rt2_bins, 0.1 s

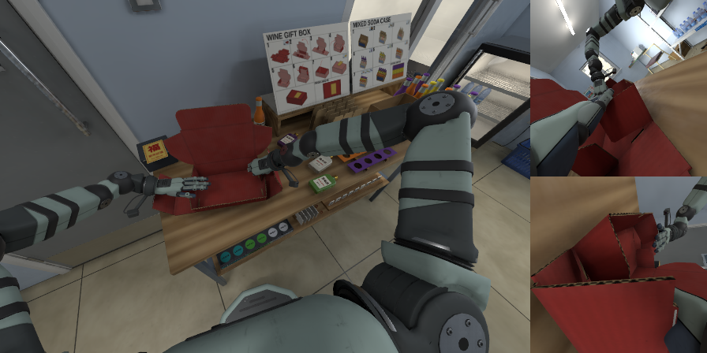R 543 -129 848, 52 -17 -83, 16 98 -10, 4, tips 18 39 102, 18 48 103, 3 62 106, -10 62 102. L 510 136 831, -5 -45 -89, 7 89 -45, 23, tips 47 -87 62, 22 -120 81, 4 -126 89, -15 -121 82. Base. Camera 125 -20 1366, 59 -17 -79, -28 -96 0

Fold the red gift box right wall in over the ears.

0 128 128 128 128 128 128 255 128 128 128 128 128 128 128 128 128 128 128 128 132 128 127 129 131 128 180 128 128 128 128 128 128 128 128 128 128 128 128 128 128 128
